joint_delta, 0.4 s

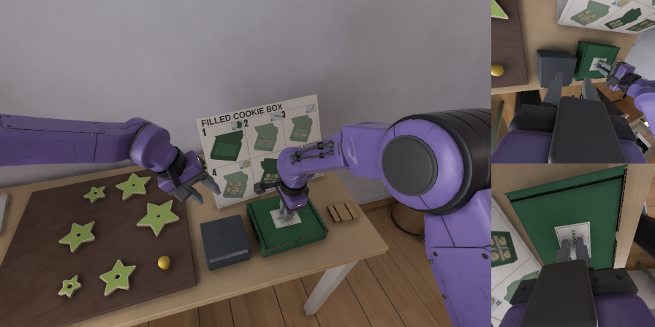R joints 127 -14 14 86 7 -47 103, 532 -80 64, 0 0 -100, -93 -38 0, 16. L joints 146 40 31 118 125 42 -132, 480 133 205, 18 -42 -89, 33 -83 45, 40. Torso joints 809. Base. Head 5 45. Camera 131 8 668, 70 6 -71, 9 -100 0

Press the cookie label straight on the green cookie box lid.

R494506547497436492575500 L497497502497501500500500 B500500500
